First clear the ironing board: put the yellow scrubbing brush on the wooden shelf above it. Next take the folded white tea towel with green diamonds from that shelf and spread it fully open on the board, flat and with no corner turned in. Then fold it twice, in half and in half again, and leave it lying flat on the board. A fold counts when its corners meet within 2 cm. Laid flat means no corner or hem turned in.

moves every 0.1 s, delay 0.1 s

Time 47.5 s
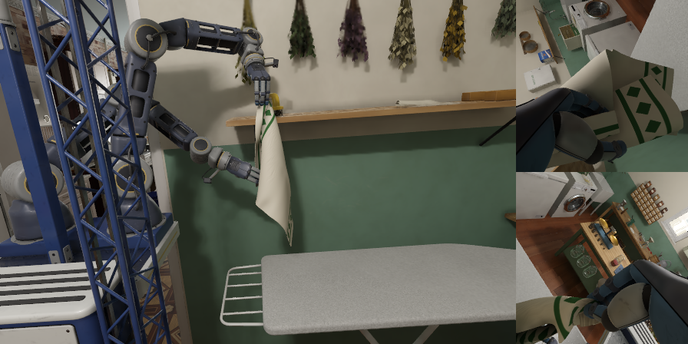C514 R502498468500600500522499402000t513527603i518537603m504535604r489539602e424454451 L492563480567557548442500581036t513485605i518436605m504437605r490436602e382489496

hold
Li500505500m500505500r500505500
Lt500495500i500507500m500506500r500505500
Lt500496500i500507500m500506500r500505500
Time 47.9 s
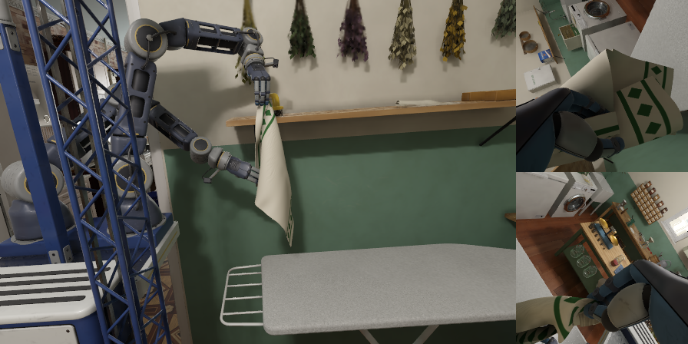C514 R502498468500600500522499402000t513527603i518537603m504535604r489539602e424454451 L492563480567557548442500581027t513480605i518440606m504441606r490441602e382489496

Lt500495500i500506500m500506500r500505500
Lt500496500i500507500m500506500r500505500
Lt500495500i500507500m500506500r500505500
Lt500495500i500507500m500506500r500506500
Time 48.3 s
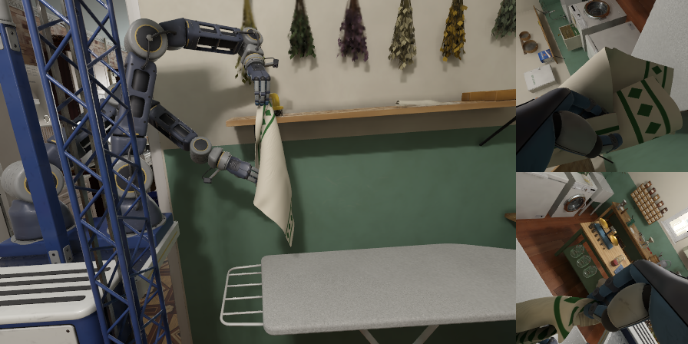C514 R502498468500600500522499402000t513527603i518537603m504535604r489539602e424454451 L492563480567557548442500581014t513475605i518448606m504448606r490447602e382489496

Lt500495500i500507500m500506500r500506500
Lt500495500i500507499m500506500r500506500
Lt500495499i500507498m500506499r500506500
Lt500494500i500506498m500506499r500506500
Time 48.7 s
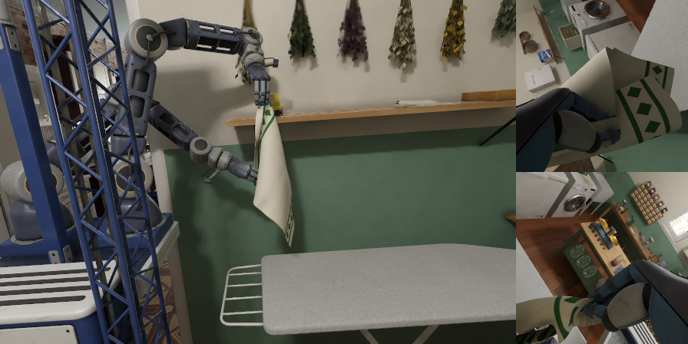C514 R502498468500600500522499402000t513527603i518537603m504535604r489539602e424454451 L492563480567557548442500581001t513469605i518456606m504455606r490454603e382489496

Lm500506499r500506500
Lt501485494i499509496m500505497
Lt503469484i497518491m501510494
Lt506458473i496525486m502515491
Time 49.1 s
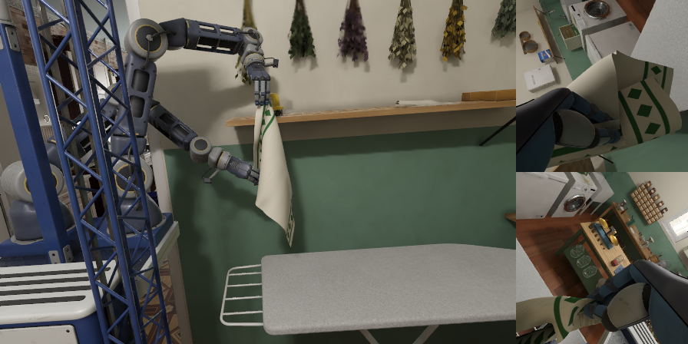C514 R502498468500600500522499402000t513527603i518537603m504535604r489539602e424454451 L492563480567557548442500581000t513469606i519458606m503458607r489461603e382489496

Lt505461475
hold
Li496524486
hold
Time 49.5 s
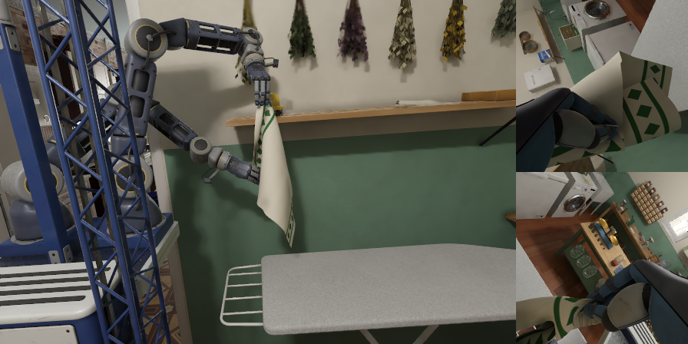C514 R502498468500600500522499402000t513527603i518537603m504535604r489539602e424454451 L492563480567557548442499581000t513464604i518459605m503460606r490461603e382489496

hold
hold
hold
hold
